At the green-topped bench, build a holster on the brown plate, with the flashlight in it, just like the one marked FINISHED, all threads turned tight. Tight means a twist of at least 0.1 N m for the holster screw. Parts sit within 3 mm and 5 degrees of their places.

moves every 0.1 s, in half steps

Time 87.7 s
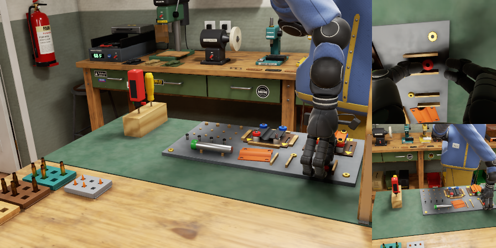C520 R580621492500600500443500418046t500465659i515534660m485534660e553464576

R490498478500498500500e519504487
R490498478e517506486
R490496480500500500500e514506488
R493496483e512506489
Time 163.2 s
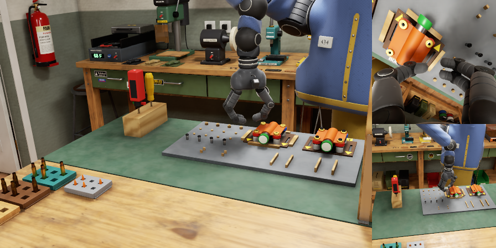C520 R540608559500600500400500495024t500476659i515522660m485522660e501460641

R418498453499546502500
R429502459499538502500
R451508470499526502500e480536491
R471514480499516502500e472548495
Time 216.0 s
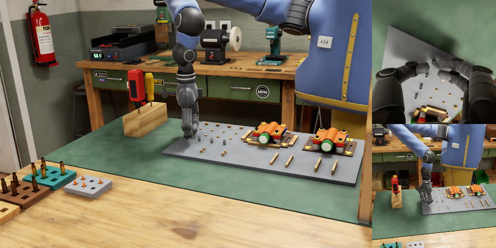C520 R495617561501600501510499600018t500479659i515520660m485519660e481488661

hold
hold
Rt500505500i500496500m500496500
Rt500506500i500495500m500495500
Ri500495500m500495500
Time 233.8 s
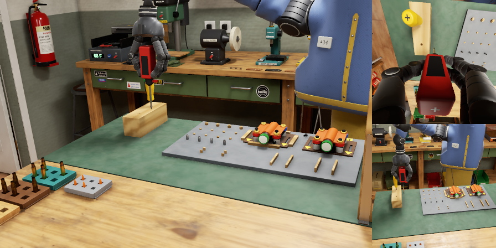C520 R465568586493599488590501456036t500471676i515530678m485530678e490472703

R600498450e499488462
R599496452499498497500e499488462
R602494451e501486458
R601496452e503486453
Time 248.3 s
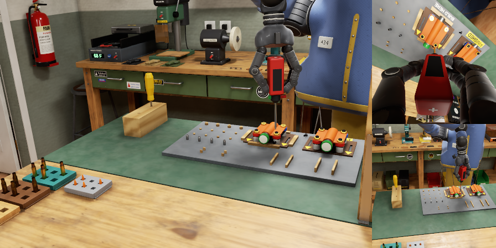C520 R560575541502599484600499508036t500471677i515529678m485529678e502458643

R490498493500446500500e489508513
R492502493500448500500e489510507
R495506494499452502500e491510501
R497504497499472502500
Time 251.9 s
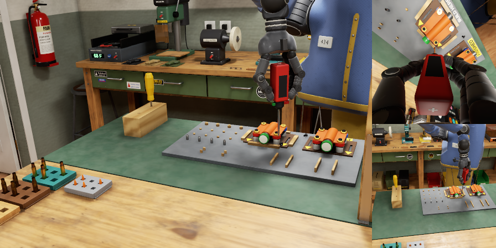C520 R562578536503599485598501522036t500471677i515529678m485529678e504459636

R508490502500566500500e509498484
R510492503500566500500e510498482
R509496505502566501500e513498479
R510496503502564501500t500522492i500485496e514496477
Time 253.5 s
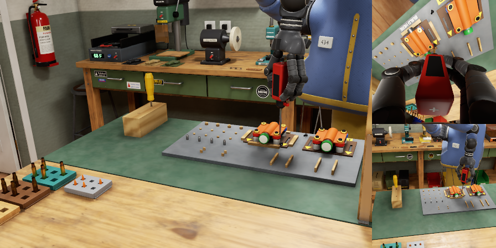C520 R563579537487599494547501412036t500471677i515529678m485529678e511458623

R499526497
R504528499
R506522500
R506510500
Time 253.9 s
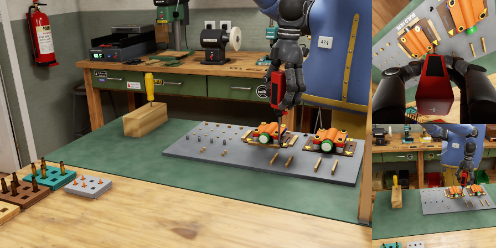C520 R562585537487599494547501412036t500471677i515529678m485530678e509462620

R509502499
R511498497
R514498496e504498495
R512498495
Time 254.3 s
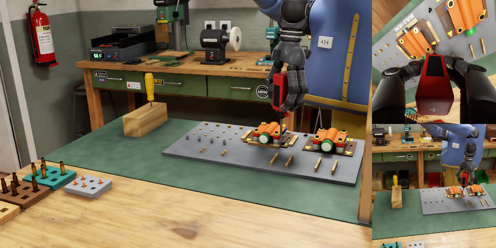C520 R564586536487599494547501412036t500471677i515529678m485530678e510462619

R511498497
hold
hold
hold
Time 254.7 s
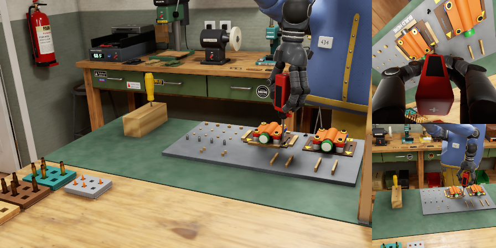C520 R565586536487599494547501412036t500471677i515529678m485530678e511462618

hold
hold
hold
R504482501
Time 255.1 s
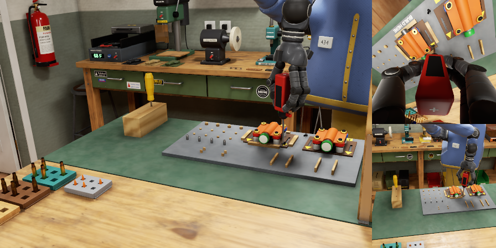C520 R565586536487599494547501412036t500471677i515529678m485530678e511462618

R506470506
R511480518
R513498525498500499500
R509510518
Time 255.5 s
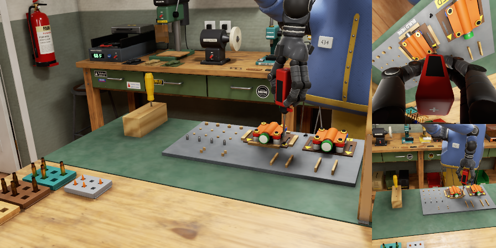C520 R567583539487599493547500412036t500471677i515529678m485530678e510461621

R505516506
R504510495
R506500489
R507496490e507498492
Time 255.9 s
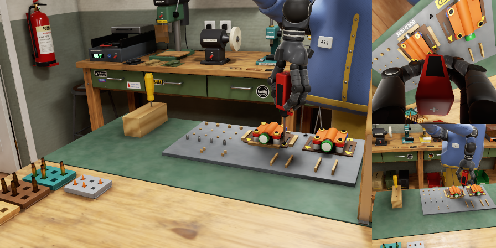C520 R567586539488599493547500412036t500471677i515529678m485530678e510462620

R507496490
R506496489
R505496491
R505496491
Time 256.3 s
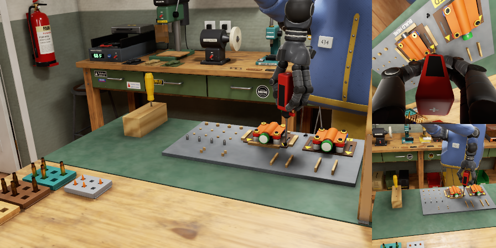C520 R568586537488599493547500412036t500471677i515529678m485530678e511462618

R506496489
hold
hold
hold
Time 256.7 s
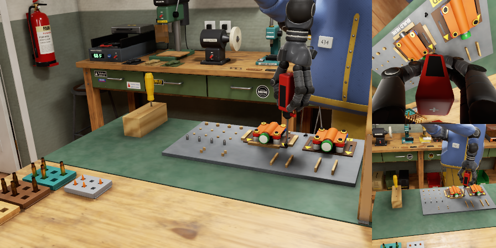C520 R568586535488599493547500412036t500471677i515529678m485530678e512462617

hold
hold
hold
R504496495
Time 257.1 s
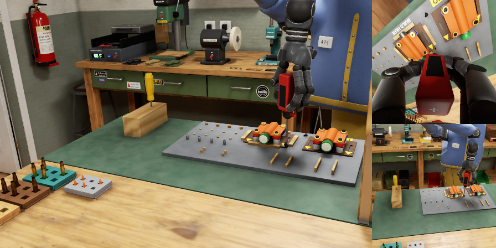C520 R568586535488599493547500412036t500471677i515529678m485530678e511462617

R505496491
R505498491
R505498491
R505496491
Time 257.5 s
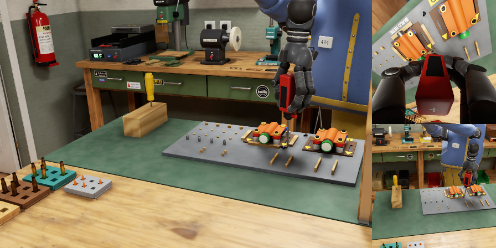C520 R568586533488599493547500412036t500471677i515529678m485530678e512462615

R505496491
R505498491
R504500493
R504500493
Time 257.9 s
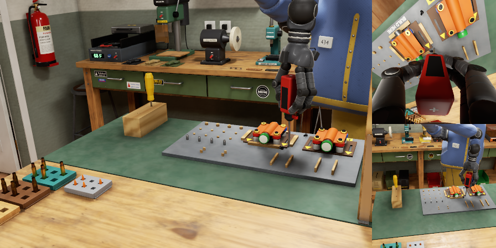C520 R568587532488599493547500412036t500471677i515529678m485530678e513463614

R505500491499500502500
R505500491
R505498491
hold
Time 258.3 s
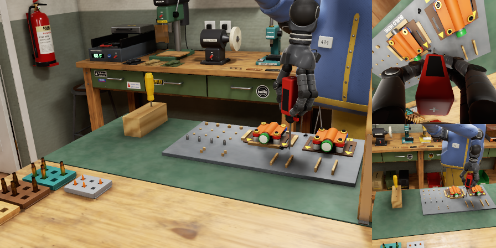C520 R569587530487599493547500412036t500471677i515529678m485530678e514463612

hold
hold
hold
R497480501
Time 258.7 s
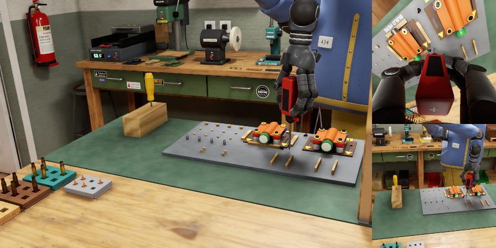C520 R569587530487599493547500412036t500471677i515529678m485530678e514463612

R491466503e500484521
R476474509e491490529
R464494514503500499500e480504529
R472512510
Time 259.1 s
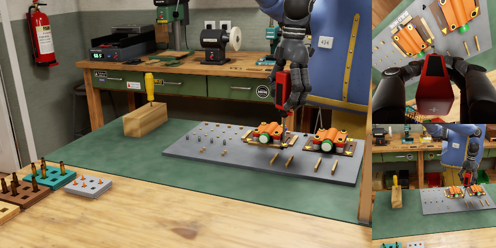C520 R563584532487599494547500412036t500471677i515529678m485530678e512461618

R489522503500500500500
R505514497
R514502494
R517496493
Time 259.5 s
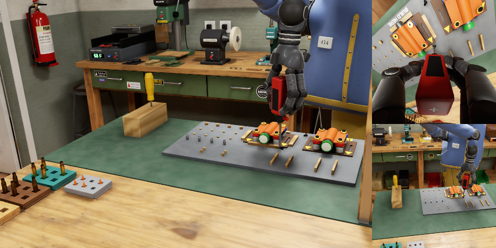C520 R562587531487599494547500412036t500471677i515529678m485530678e511463617

R513496492
R512496489
R512496489
R512496489
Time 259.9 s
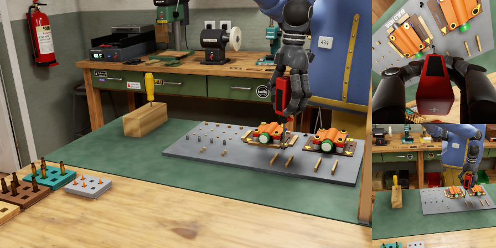C520 R564587529487599494547500412036t500471677i515530678m485530678e512464614

R512496489
R512496489
R512496489
R512496489
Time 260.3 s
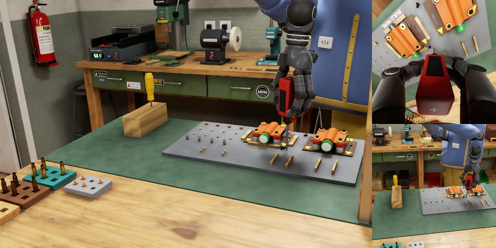C520 R566587527487599494547501412036t500471677i515530678m485530678e514464611

R512496489
hold
R505496497
Re502496501
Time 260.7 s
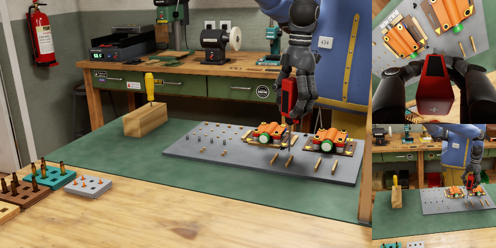C520 R568587525487599494547500412036t500471677i515530678m485530678e515464610

hold
hold
R502482501
R501470504
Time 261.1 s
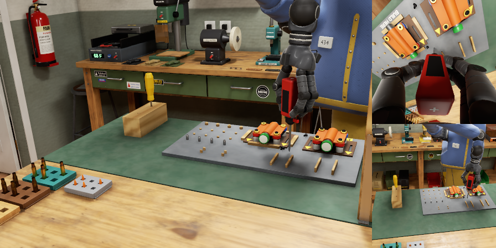C520 R567586525487599494547500412036t500471677i515530678m485530678e515463610

R492474518
R484488531
R481498532
R483508526
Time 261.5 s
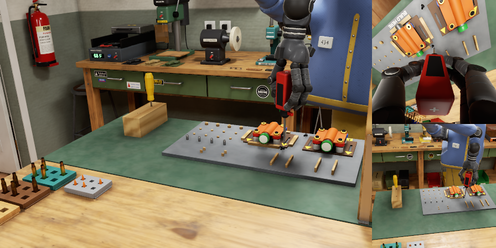C520 R564583531487599493547500412036t500471677i515530678m485530678e512462617

R491514514e489508509
R501518504
R508510496
R511500493
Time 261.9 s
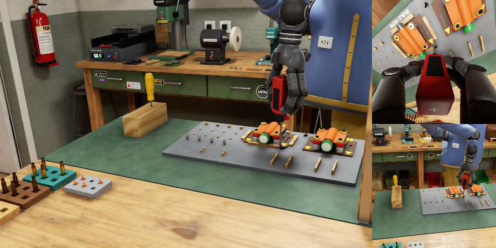C520 R563587532487599494547500412036t500471677i515530678m485530678e511463617

R509496492
R509496492
R509496492
R509496492
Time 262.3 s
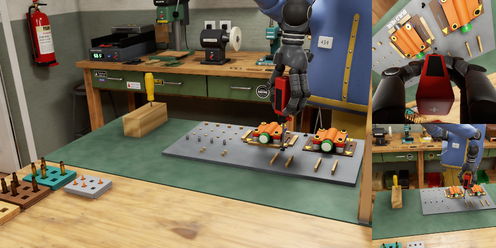C520 R564587531487599494547500412036t500471677i515530678m485530678e512464615

R509496492
R509494492
R509494490
R509496492
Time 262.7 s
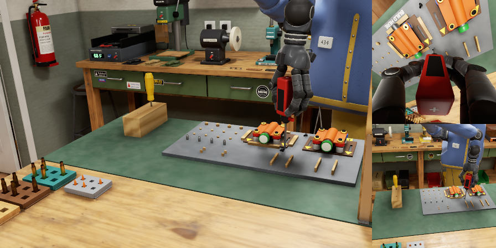C520 R565587529487599494547500412036t500471677i515530678m485530678e513464613

hold
R505496497
hold
hold
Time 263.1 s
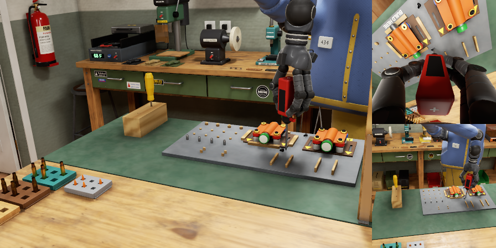C520 R566587528487599494547500412036t500471677i515530678m485530678e513464612

R502482501
R501472504
R496482511497500501500
R490500518e486502519
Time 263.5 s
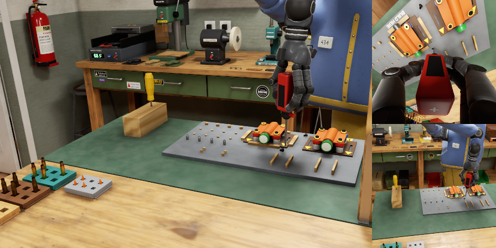C520 R565584529487599493547500412036t500471677i515530678m485530678e513462615

R492512512e486508510
R499516504e492512499
R503510497e497510495
R504500493e499504496
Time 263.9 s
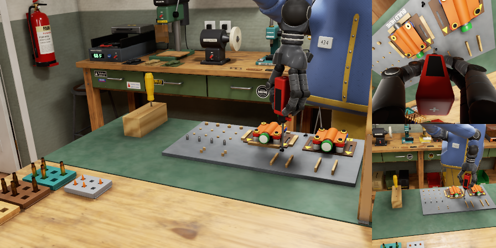C520 R564587531487599493547500412036t500471677i515530678m485530678e511464616

R502494492e499502497
R500494494e497504497
R500496494e499504497
R501496492e499504497
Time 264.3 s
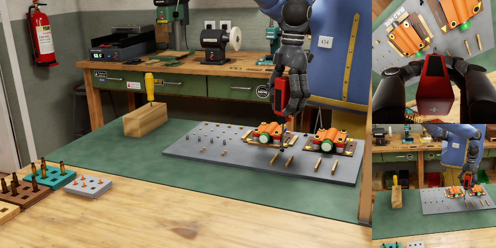C520 R563587529487599493547500412036t500471677i515530678m485530678e512464615

R501496492e499504497
R502496492e499504497
R502496494e499504497
R502496494e499504497
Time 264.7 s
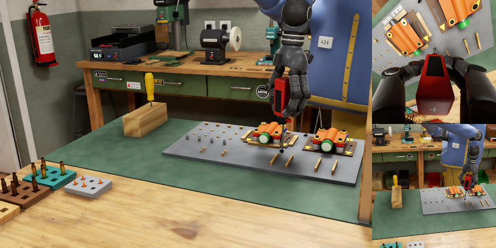C520 R563587527487599493547500412036t500471677i515530678m485530678e512464614

Re498504499
hold
hold
hold
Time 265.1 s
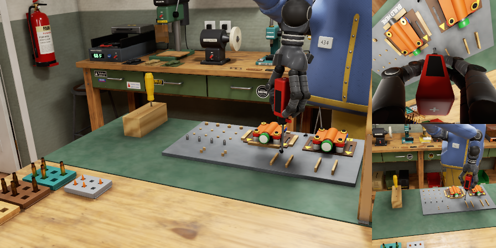C520 R563587527487599493547500412036t500471677i515530678m485530678e512464614

R503496499
hold
R501496496501500498500
R500496494
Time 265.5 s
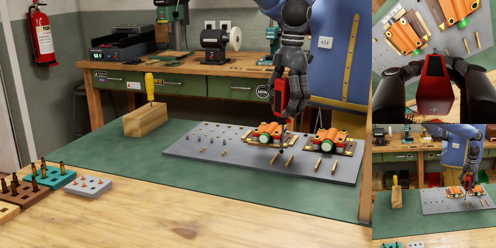C520 R563587527488599493547499412036t500471677i515530678m485530678e512464614

R500496494
R503494499
R506492502
R509486505
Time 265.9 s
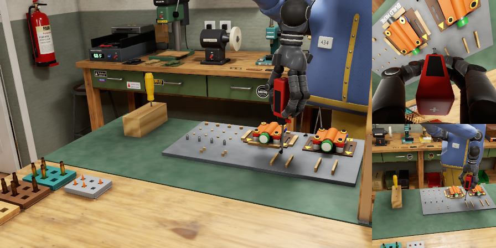C520 R562587526488599493547499412036t500471677i515530678m485530678e512464614

R514478509
R522472516
R534468524e510478509
R531476522e513480506
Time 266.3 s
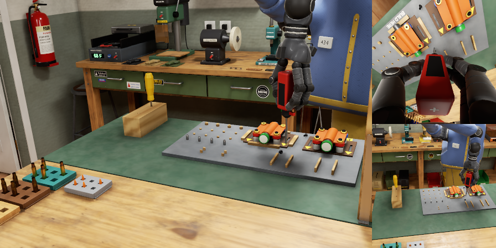C520 R566583529488599493547499412036t500471677i515530678m485530678e513461616

R517486512e506494502
hold
hold
hold
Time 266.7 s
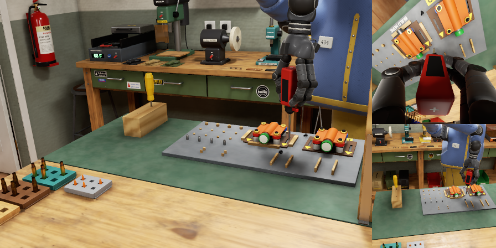C520 R568581531488599493547500412036t500471677i515530678m485530678e514459616

hold
R523496520500494500500
R544496541500488500500
R560496561500478500500e502488513
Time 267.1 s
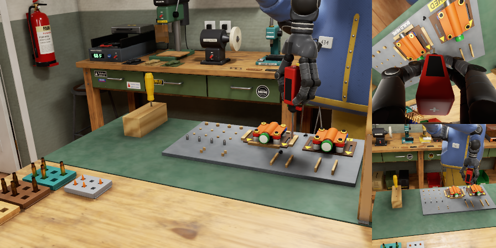C520 R573581535488599492551499414036t500471677i515530678m485530678e514459617

R570496571502472501500e504484514
R570496571502472501500e505488512
R560500561502476501500e504492508
R545508544501482498500
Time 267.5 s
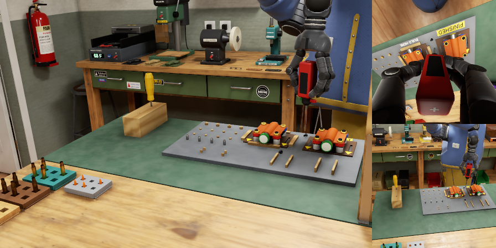C520 R587581550489599490567500426036t500471677i515530678m485530678e516455619

R529514526501490498500
R513510512
hold
hold
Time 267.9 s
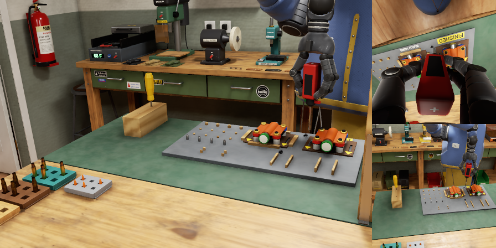C520 R590583554490599490570500429036t500471677i515530678m485530678e516456618

hold
R504504499
R504514501
R504516501
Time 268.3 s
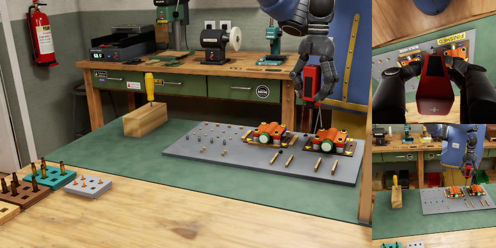C520 R590586554490599490570500429036t500471677i515530678m485530678e515457617

R502512501
R500504500
R499498504
R498496506
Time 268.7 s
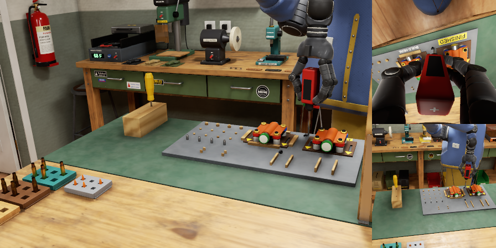C520 R589587555490599490570500429036t500471677i515530678m485530678e515459616

R497496503e495498509
R497496503e495498509
R499496504e493502508
R497498503e491504510
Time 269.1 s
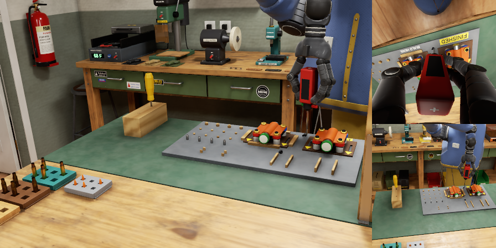C520 R588587555490599490570500429036t500471677i515530678m485530678e514458618

R497496503e493504510
Re494504506
hold
hold
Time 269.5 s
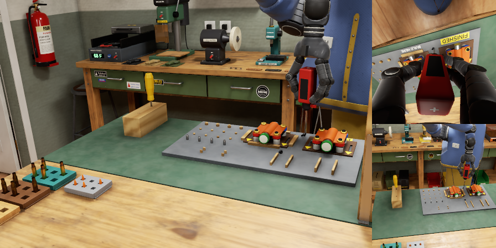C520 R587587556490599490570500429036t500471677i515530678m485530678e513458619

hold
hold
R501498503
R499498504
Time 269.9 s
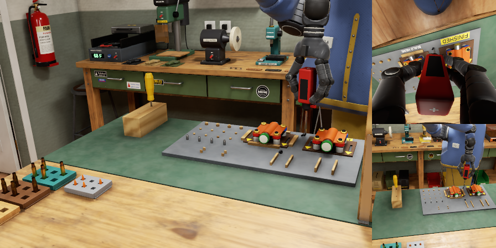C520 R587587556490599490570500429036t500471677i515530678m485530678e513459619

hold
R500496500
R503494499
R505490497
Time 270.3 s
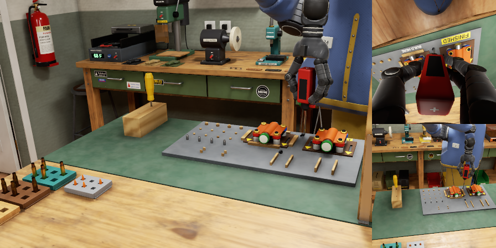C520 R587587556490599490570500429036t500471677i515530678m485530678e513459619

R504480495
R501468492
R491458489
R485458487e499482531
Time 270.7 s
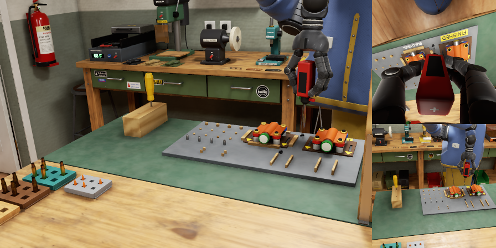C520 R585580554490599490570500429036t500471677i515530678m485530678e513456622

R490472491
hold
hold
hold
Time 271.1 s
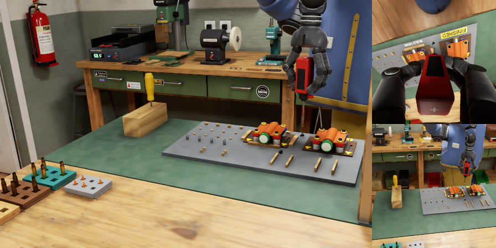C520 R584579553490599490570500429036t500471677i515530678m485530678e513454625

R496474501
R484454505
R455450511500498500500
R426458516e465498583
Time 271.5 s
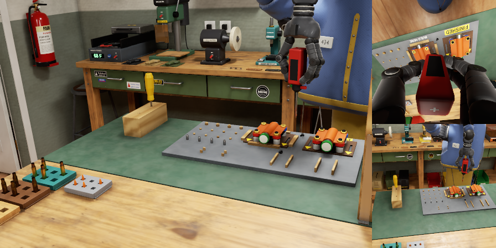C520 R577570555490599490571500430036t500471677i515530678m485530678e511452633

R406472518500498500500e459508588
R401482521500496500500e458518587
R401490521502494501500e459522582
R403494522501494503500e469518578
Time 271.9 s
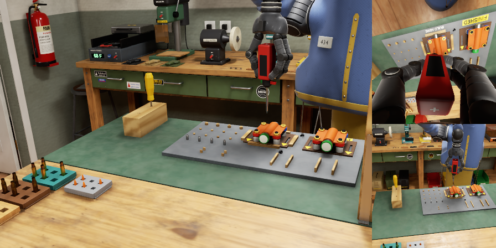C520 R554568560492599490573499432036t500471677i515530678m485530678e502455652

R405496522499492502500e490494583
R404494524499492502500e492494584
R402492523499492502500e482512576
R402498525499490502500e476526568
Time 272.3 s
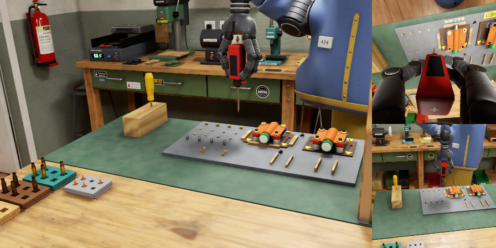C520 R532568565493599489578499437036t500471677i515530678m485530678e499456670

R400496525499490502500e477528564
R402496525501490503500e481528561
R405494527501490503500e484526558
R405494528499490504500e486524556
